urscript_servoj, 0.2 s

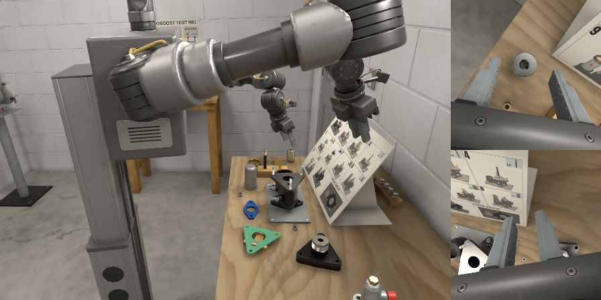R joints 108 22 -102 105 -71 -9 -22, 591 -121 313, 40 12 -91, 27 -96 -1, 23. L joints 57 49 -66 102 -78 -42 -35, 557 362 105, 41 11 -91, 24 -97 -1, 58. Torso joints 896. Base. Camera 155 -852 630, 9 91 -41, 99 -12 -3
servoj([1.8798, 0.3924, -1.7788, 1.8410, -1.2398, -0.1489, -0.3904]) # right
rq_move(202) # right
servoj([0.9964, 0.8550, -1.1513, 1.7876, -1.3665, -0.7405, -0.6062]) # left
rq_move(121) # left
set_torso([0.896])
set_base([0.000, 0.000, 0.0000])

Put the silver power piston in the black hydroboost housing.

servoj([1.8789, 0.3919, -1.7792, 1.8425, -1.2393, -0.1507, -0.3899]) # right
servoj([1.0059, 0.8467, -1.1755, 1.7670, -1.3579, -0.7311, -0.5903]) # left
